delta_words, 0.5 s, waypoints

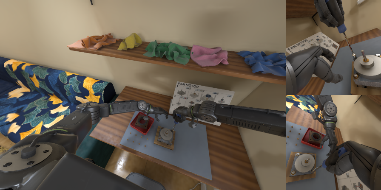R 208 509 297, 0 100 -3, -58 2 81, 21, tips 12 21 104, 20 55 105, 5 54 105, -9 37 47, -18 36 43. L 141 612 361, 39 90 -18, -91 35 -22, 49, tips 13 -8 104, 20 -70 106, 5 -70 105, -8 -34 55, -18 -33 50. Base. Camera 754, 0 71 70, 100 0 0

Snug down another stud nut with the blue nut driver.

R right 1 cw 13 close 15t504522493i498487496m500491497r500499500l500500500 L right 0 open 1t500500500i500500500m500500500r500500500l500500500 B500500500
